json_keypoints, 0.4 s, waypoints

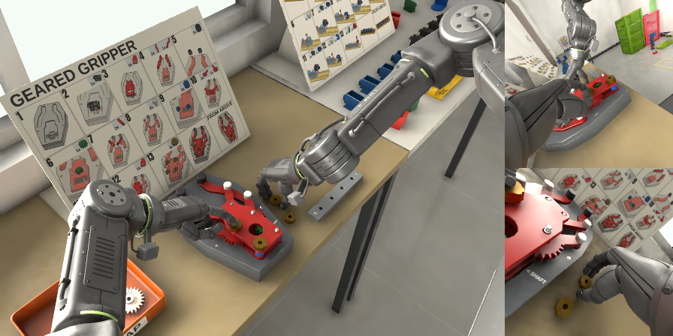R 498 -181 12, 0 0 -100, 99 -10 0, 28, tips 12 19 105, 20 60 105, 5 60 105, -9 33 55, -18 32 50. L 514 2 65, -32 -17 -93, 14 97 -22, 0, tips 27 -65 79, 24 -92 101, 4 -33 54, -8 -31 50, -19 -31 46. Base. Camera 199 316 701, 40 -56 -72, -80 -59 1
{"right": {"points": [497.9, -180.3, 132.5, 473.8, -178.1, 12.5, 521.9, -183.0, 12.5], "thumb": [12.2, 18.9, 104.7], "index": [19.7, 59.7, 105.3], "middle": [5.3, 60.0, 105.0], "ring": [-8.5, 33.4, 55.3], "little": [-18.1, 32.4, 49.8]}, "left": {"points": [551.7, 21.7, 177.3, 515.1, 11.2, 63.0, 512.4, -8.1, 67.4], "thumb": [27.1, -65.3, 79.5], "index": [24.2, -92.4, 101.5], "middle": [4.3, -33.5, 53.8], "ring": [-8.3, -31.2, 49.6], "little": [-18.6, -31.3, 45.8]}, "base": [0.0, 0.0, 0.000]}

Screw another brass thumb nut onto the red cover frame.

{"right": {"points": [498.8, -179.5, 132.0, 479.8, -178.4, 12.1, 516.8, -182.5, 12.0], "thumb": [12.2, 24.4, 104.7], "index": [19.7, 54.3, 105.3], "middle": [5.3, 55.5, 105.0], "ring": [-8.6, 33.4, 55.3], "little": [-17.8, 32.4, 49.7]}, "left": {"points": [551.5, 20.4, 173.7, 515.3, 11.8, 59.2, 512.5, -7.6, 63.3], "thumb": [27.0, -65.2, 79.4], "index": [20.6, -81.4, 105.0], "middle": [4.2, -33.5, 53.7], "ring": [-8.4, -31.6, 48.8], "little": [-18.0, -31.1, 46.1]}, "base": [-0.8, 0.5, 0.000]}
